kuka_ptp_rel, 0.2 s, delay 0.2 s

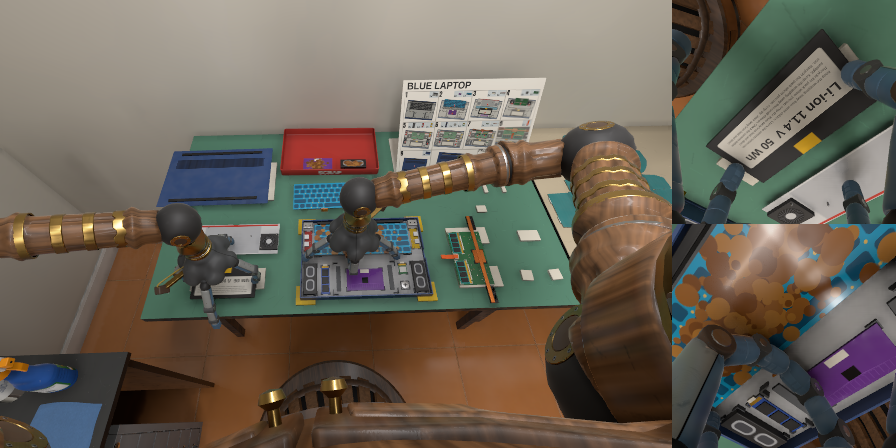R joints 46 74 -119 123 60 -75 -86, 474 -121 18, 0 2 -100, -99 15 0, 0, tips 0 -7 161, 128 0 170, 0 8 161, -126 0 172. L joints 57 83 -125 128 61 -68 -19, 462 228 31, 1 0 -100, 15 99 0, 143, tips 0 83 180, 116 0 177, 0 -80 179, -116 0 177. Torso joints 387. Base. Head -10 58. Camera 104 -11 816, 52 -9 -85, -17 -98 0

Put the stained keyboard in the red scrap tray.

R: PTP_REL {A1 0.02, A2 0.95, A3 1.37, A4 1.23, A5 1.40, A6 -0.93, A7 0.40}
R: GRIP(0.3)
R: SET_index({index_x -3.9, index_y 0.0, index_z 2.0})
R: SET_ring({ring_x 1.3, ring_y 0.0, ring_z 0.9})
L: GRIP(127.2)
